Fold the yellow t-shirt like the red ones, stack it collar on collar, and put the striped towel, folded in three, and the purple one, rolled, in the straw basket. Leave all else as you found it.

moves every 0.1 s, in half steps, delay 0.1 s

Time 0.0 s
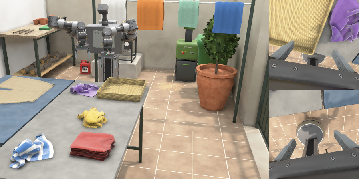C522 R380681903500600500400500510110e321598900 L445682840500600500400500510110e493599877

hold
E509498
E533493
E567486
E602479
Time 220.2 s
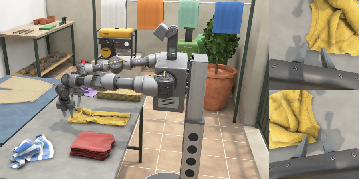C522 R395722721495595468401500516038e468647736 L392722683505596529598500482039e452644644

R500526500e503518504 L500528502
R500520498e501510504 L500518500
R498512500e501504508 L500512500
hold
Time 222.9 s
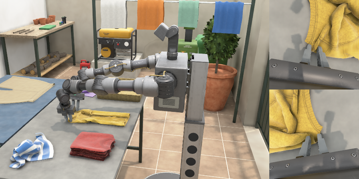C522 R395728720495594468401500517020e469651736 L393728683505596529598500482018e453649645

R498508500500502500490 L496508503500500500491
hold
R498508500500500500497
hold
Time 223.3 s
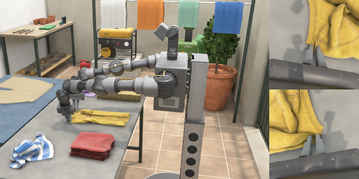C522 R396728720495594468401500517007e469651736 L392728684505596529598500483009e453649645

hold
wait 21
L500510500
hold
R498510498
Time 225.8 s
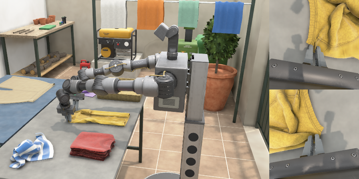C522 R395728721495594468401500517007e469651736 L392728684505596529598500482009e453649645

L498508500
R498508500
hold
L500510502
hold
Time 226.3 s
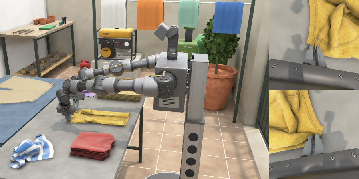C522 R395728720495594468401500517007e469651736 L392728684505596529598500483009e453649645

L500508500
hold
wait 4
L498510502
hold
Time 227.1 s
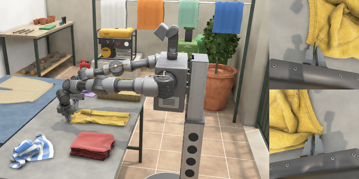C522 R395728720495594468401500517007e469651736 L392728684505596529598500482008e453649645

L500508500
hold
R500510498
hold
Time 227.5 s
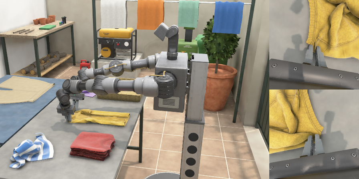C522 R395728720495594468401500517007e469651736 L392728684505596529598500482008e453649645

R500508500
hold
L500510502
hold
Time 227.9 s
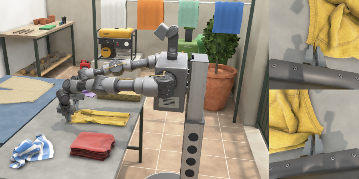C522 R395728720494594468401500517007e469651736 L392728684505596529598500483008e453649645

L500508500
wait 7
R500504500 L500506500
R500498500 L500500500
R500488500500502502500 L500488500500500502500
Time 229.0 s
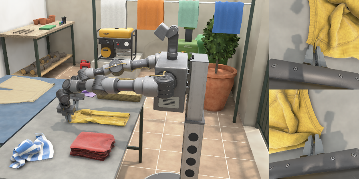C522 R395728720495594468401500517007e469650737 L392728684505596529598500482008e453649645

R502476500502502502495 L502476500
R506464499503502504500 L506464499501498504495
R512460498 L510460498
R512458500501502504500 L509458496499498504500
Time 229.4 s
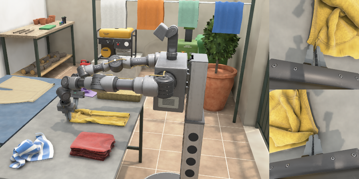C522 R396722720492595469402498518002e468641742 L393722683503595530599503483004e451643641

R512460500503502504500 L512460498e480458443
R514460500 L514460498499500504500e480462434
R519460495505500503500 L516460497501500504500
R521460494 L517460495501498504500
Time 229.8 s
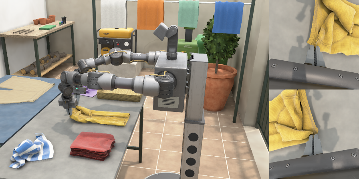C522 R399713720489595471402495519002e469631751 L395714683499596529599506484004e447635629

R524460496503502504500 L522462496
R526462497503502504500 L524462498500500502500
R528466497505500503500 L526466497501500504500
R526470495 L523470494499498504500
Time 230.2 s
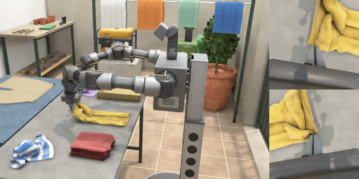C522 R404706719486595474402492520002e471623759 L400706682497596529598508485004e446631619

R524476496502500502500 L521476494
R518484497 L516484497
R512492500 L510490500500500500500
R504496499
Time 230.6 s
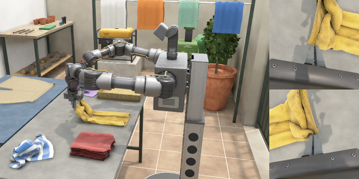C522 R408702719486596475402490520002e473620763 L404702682495596529599509486004e445629615

hold
hold
hold
R502498502 L502498500
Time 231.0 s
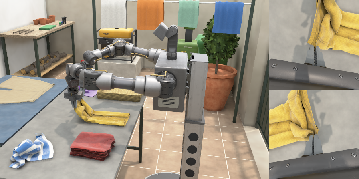C522 R408702718486596475402491520002e473619763 L404702682495596529599509486004e445629615

R508492501502502500500 L508492499500500502500
R518484497 L514484498
R535470494502500502500 L530470495500500502500e503470469
R552460493501500504500 L545460492498500502500e505458460
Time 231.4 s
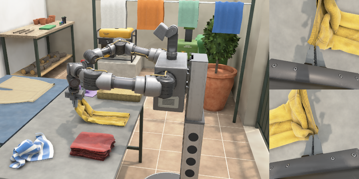C522 R412699718485596476403490520002e474617766 L406699681494596529598511486004e446627612

R568456492501502504500 L563456491499500504500e507452458
R579460490502502502500 L574460491499500504500e508458456
R585472487502500502500 L579472488e507474458
R589484486 L585484485e506486462
